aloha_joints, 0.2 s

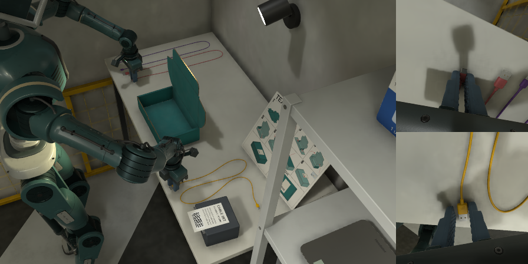R joints 83 53 -125 101 75 -51 36, 398 -288 832, 0 0 -100, 32 -95 0, 21. L joints 60 55 -91 89 72 -65 -131, 446 322 833, 1 1 -100, -18 98 1, 9. Torso joints 494. Base. Camera 124 -1141 2072, 27 62 -73, 92 -40 0
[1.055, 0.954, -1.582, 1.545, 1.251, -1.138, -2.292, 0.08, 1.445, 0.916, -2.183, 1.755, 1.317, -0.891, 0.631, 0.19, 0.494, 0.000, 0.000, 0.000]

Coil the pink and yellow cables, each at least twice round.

[1.027, 0.932, -1.535, 1.530, 1.235, -1.168, -1.840, 0.00, 1.419, 0.893, -2.141, 1.756, 1.293, -0.915, 0.203, 0.00, 0.494, 0.000, 0.000, 0.000]
